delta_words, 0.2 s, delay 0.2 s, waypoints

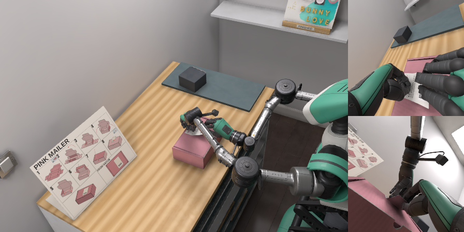R 48 1202 1165, -67 50 56, -46 -86 22, 0, tips 15 40 124, 21 52 125, 5 52 124, -12 47 121, -28 50 110. L -10 1220 1189, -1 100 2, 17 2 -99, 0, tips 13 -42 123, 21 -52 124, 4 -54 124, -13 -57 122, -27 -59 109. Base. Camera 2173, -6 69 72, 100 8 0

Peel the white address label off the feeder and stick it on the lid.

R up 2 near 1 tipaway 0t500498500i500501500m500502500r500501500l500502500 L down 6 away 1 tipaway 0t502498500i500500501m500500500r500499500l500499500 B500500500
